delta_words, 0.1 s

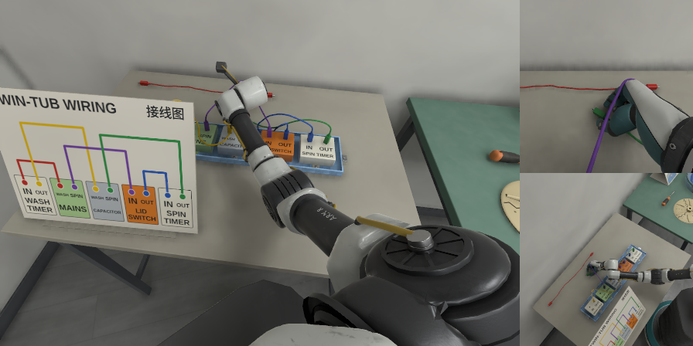R -89 536 708, -56 79 24, 38 -1 92, 16, tips 15 25 125, 15 69 125, 6 43 74, -10 40 66, -21 39 59. Base. Camera 557, 3 80 60, 100 -3 0

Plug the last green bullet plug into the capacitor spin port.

R left 4 down 6 away 2 tipnear 1 ccw 1 close 1t500500500i499499500m500500499r500500500l501500500 B500500500
